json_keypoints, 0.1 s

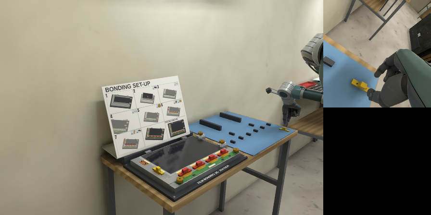R -73 -544 62, 0 -1 -100, -78 -63 0, 14, tips 15 26 124, 15 68 125, 6 44 74, -10 40 66, -21 39 60. Base. Camera 693 796 565, -5 -95 -30, -100 5 1
{"arm": {"points": [-73.4, -542.9, 182.5, -59.5, -532.7, 62.5, -86.1, -554.3, 62.5], "thumb": [15.1, 26.2, 124.3], "index": [15.1, 67.5, 125.0], "middle": [6.3, 43.5, 74.0], "ring": [-9.8, 39.9, 65.9], "little": [-21.0, 38.7, 60.0]}, "base": [0.0, 0.0, 0.000]}

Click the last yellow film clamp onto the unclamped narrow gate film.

{"arm": {"points": [-69.6, -547.5, 160.9, -55.5, -536.2, 41.0, -82.1, -557.7, 40.8], "thumb": [15.2, 26.1, 124.2], "index": [15.2, 66.7, 124.7], "middle": [6.1, 43.8, 73.7], "ring": [-9.8, 39.9, 65.8], "little": [-20.7, 38.6, 60.0]}}
